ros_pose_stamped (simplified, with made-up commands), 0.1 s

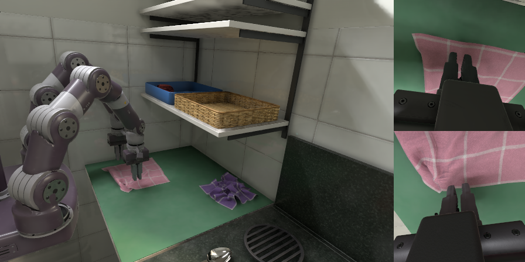R 385 25 893, 1 -1 -100, 100 3 1, 10. L 373 243 893, 0 0 -100, 100 2 0, 10. Base. Camera 100 -836 1415, 53 79 -33, 84 -54 6
right_pose: {position: {x: 0.3855, y: 0.0253, z: 0.8931}, orientation: {x: 0.698, y: 0.716, z: 0.001, w: 0.005}}
right_gripper: {position: 0.0100}
left_pose: {position: {x: 0.3734, y: 0.2434, z: 0.8928}, orientation: {x: -0.701, y: -0.714, z: 0.003, w: 0.000}}
left_gripper: {position: 0.0100}
base: {forward: 0.0000, left: 0.0000, turn_left: 0.000}

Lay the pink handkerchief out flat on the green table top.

right_pose: {position: {x: 0.3431, y: 0.0311, z: 0.8795}, orientation: {x: 0.698, y: 0.716, z: 0.003, w: 0.002}}
right_gripper: {position: 0.0000}
left_pose: {position: {x: 0.3306, y: 0.2367, z: 0.8791}, orientation: {x: -0.700, y: -0.714, z: 0.004, w: 0.002}}
left_gripper: {position: 0.0000}
